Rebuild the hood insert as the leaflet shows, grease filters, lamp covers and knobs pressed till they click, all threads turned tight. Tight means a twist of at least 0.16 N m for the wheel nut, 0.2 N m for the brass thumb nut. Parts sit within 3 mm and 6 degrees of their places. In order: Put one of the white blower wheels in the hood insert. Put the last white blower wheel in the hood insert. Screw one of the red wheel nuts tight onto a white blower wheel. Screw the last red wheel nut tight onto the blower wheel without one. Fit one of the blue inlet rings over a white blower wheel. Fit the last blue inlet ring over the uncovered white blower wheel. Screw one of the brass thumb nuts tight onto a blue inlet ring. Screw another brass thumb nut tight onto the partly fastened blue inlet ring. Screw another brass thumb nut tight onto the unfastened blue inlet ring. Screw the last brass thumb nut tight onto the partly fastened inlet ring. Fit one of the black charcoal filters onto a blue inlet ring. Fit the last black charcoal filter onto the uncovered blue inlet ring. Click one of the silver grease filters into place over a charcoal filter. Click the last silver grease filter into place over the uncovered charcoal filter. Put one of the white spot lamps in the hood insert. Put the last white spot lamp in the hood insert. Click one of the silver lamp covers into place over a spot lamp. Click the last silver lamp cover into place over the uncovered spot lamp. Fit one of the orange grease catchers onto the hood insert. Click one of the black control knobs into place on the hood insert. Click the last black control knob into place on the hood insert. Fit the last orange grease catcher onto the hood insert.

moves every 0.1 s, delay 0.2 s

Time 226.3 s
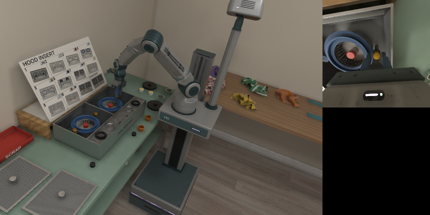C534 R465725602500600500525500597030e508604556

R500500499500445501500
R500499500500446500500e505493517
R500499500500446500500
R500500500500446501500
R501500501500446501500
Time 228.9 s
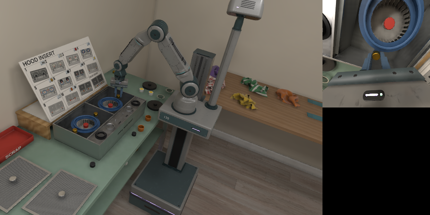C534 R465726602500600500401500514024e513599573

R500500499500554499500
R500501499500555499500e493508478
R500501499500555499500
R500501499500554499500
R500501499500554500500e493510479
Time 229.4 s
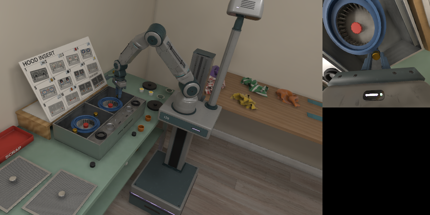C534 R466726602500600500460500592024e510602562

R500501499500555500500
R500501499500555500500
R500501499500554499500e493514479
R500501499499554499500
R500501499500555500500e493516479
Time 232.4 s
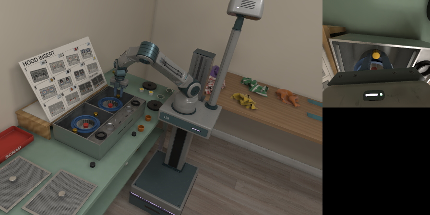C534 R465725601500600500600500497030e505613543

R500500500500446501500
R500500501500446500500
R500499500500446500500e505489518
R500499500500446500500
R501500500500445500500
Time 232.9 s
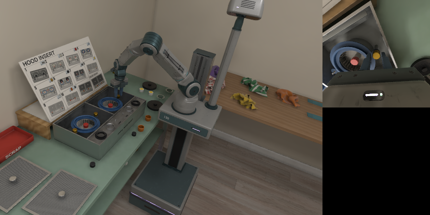C534 R465725602500600500563500578030e507607551

R500500501500445501500
R500500500500446501500
R500499500500446500500
R500499500500446500500e505494517
R500500500500446500500
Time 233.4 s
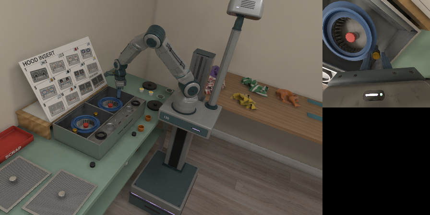C534 R465725602500600500457500590030e511600565

R501500500500446500500
R500500500500446501500
R500500500500445501500
R500500500500445500500
R500502500500446500500
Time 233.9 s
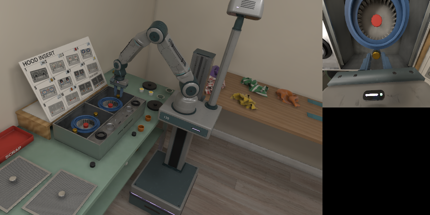C534 R465725602500600500401500511030e514598575

R500504500500450500500e502500515
R501503500500469500500e501500508
R501501500499489500500
hold
R500500500500500500500
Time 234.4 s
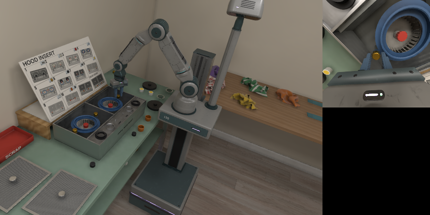C534 R465726602501600500422501438030e515597581

hold
R500500500500500500470
hold
hold
hold
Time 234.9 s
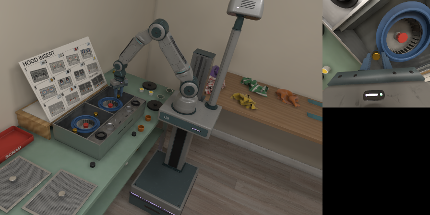C534 R465726601500600500423500436025e515597582

R500500500500504500500
R500500500500523500500
R500500500500543500500
R500500500500553500500
R500500500500555500500e494504478
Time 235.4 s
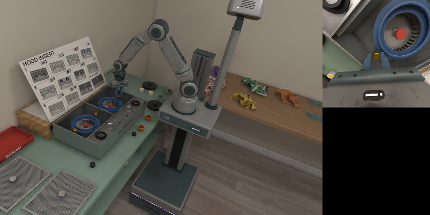C534 R465726601500600500406500465024e514598579

R500500500500555499500
R500500500500554499500
R500500500500554499500
R500500500500555499500
R500500500500555499500
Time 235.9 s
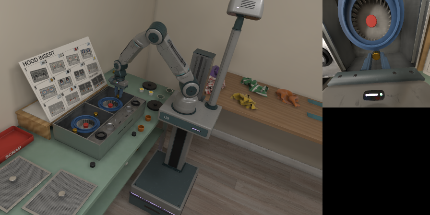C534 R465726602500600499415500553024e512599570

R500500500500554499500e493510477
R500500500500554499500
R500500499500555499500
R500500499500555499500
R500500499500554500500e493513479
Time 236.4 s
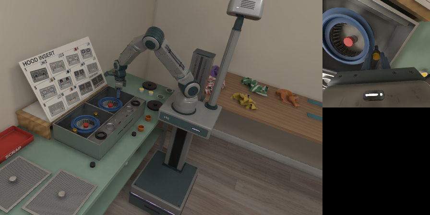C534 R465726602500600500512500599024e508604557

R500500499500554500500
R500501499500554500500
R500501499500555499500
R500501499500555499500e493517479
R500501499500554500500
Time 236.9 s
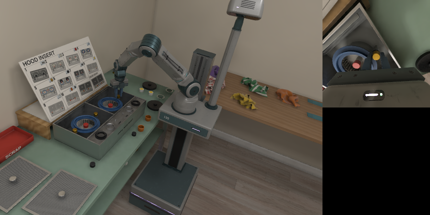C534 R465726602500600500591500541024e505611546

R500501499500554500500
R500501499500555499500e494519482
R500501499499555499500
R500501499500554499500
R500501499500554499500e495519485
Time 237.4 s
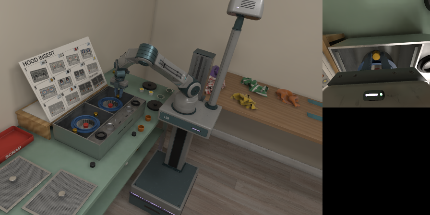C534 R466726602500600500583500444024e502620537

R500501499500555500500
R500501499500551500500
R500501499500532500500
R499501499500512500510
R499501499500502500506
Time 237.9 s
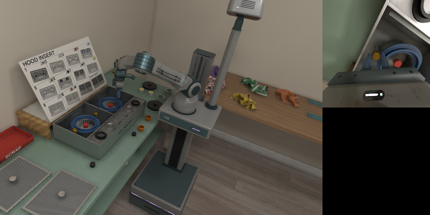C534 R466726602500600500509500400024e500628531

R500501499500496500500e499502500
R501499500500477500500e501495503
R501497500500456500500
R501497501500446500500
R500498501500445500500
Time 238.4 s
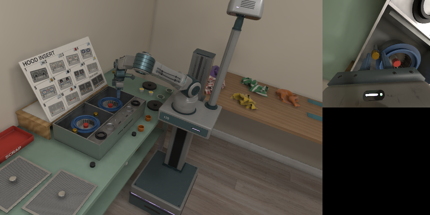C534 R465725601500600500530500404030e501627531

R500499500500445500500e505484513
R500499500500445501500
R501500500500446501500
R500500501500446500500
R500500500500445500500e505486516
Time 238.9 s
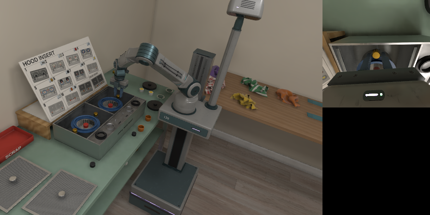C534 R465725601500600500597500476030e503617538

R500499500500445500500
R501499500500445500500
R500499500500446501500
R500500500500446501500
R500500500500445500500e505490518
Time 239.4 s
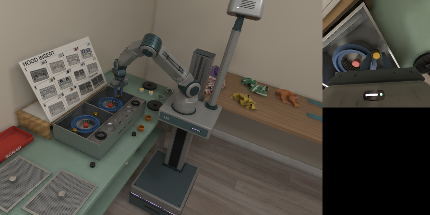C534 R466725602500600500571500570030e506609548

R500500500500445500500
R500500500500446500500
R501499500500446500500
R500499500500445500500
R500502500500445501500
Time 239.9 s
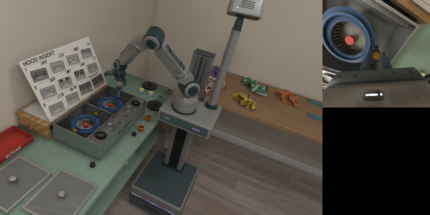C534 R466725601500600500467500594030e510602562

R500504500500449501500
R500503501500468500500e500498509
hold
R500500499
hold
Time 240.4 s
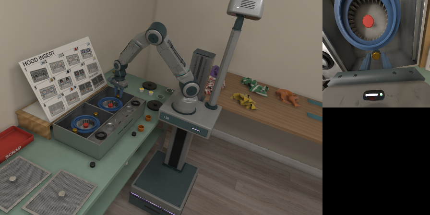C534 R465726602500600500414500551030e511600569

hold
hold
R500500500500500500470
hold
hold
hold
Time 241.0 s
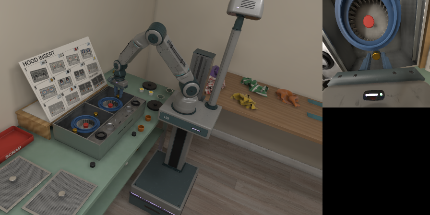C534 R465726602500600500414500551028e511600569

R500500500500512500500
R500500500500533500500
R500500500500548500500
R500500500500553500500
R500500500500553499500e494510478
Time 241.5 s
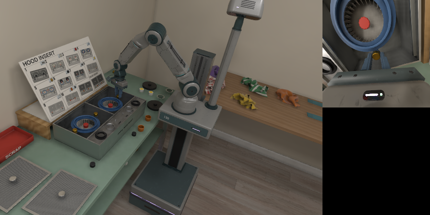C534 R465726602500600500428500569024e511600567

R500500499500553499500
R500500499500553500500
R500501499500553500500
R500501499500553499500e492513478
R500501499500554499500
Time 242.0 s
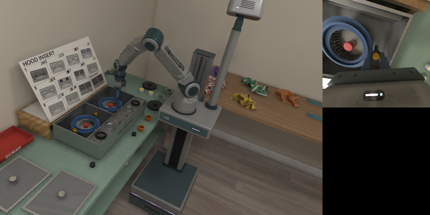C534 R465726602500600500528500596024e507606554

R500501499500554500500
R500501499500553500500e494516480
R500501499500553499500
R500501499500553499500
R500501499500549500500
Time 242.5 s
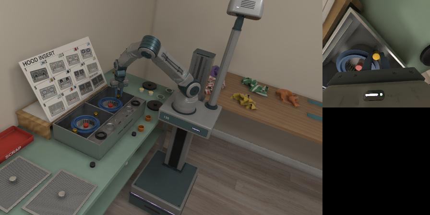C534 R466726602500600500596500528024e504614543

R500501499500541500500e495514487
R500501499500532500500
R500501499500525500500
R500501499499520500500
R500501499499517500500
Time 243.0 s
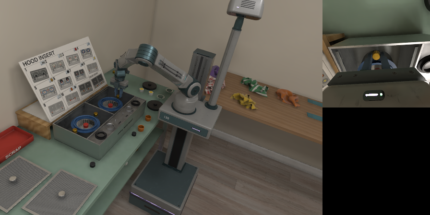C534 R466726602500600500589500454024e502620537

R500501499500512499500
R500501500500506499500
hold
hold
R501501500500508500500
